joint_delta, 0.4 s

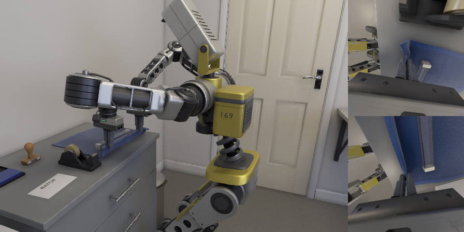R joints 121 4 -120 105 -64 59 -7, 360 20 44, 3 0 -100, 100 3 3, 6. L joints 117 60 -120 127 -84 77 -25, 353 230 43, 2 0 -100, 100 3 2, 4. Torso joints 312. Base. Camera -301 916 437, 45 -85 -28, -88 -48 2

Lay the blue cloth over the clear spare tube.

R437502541301603653324501 L483412538302640583375498 B500500500
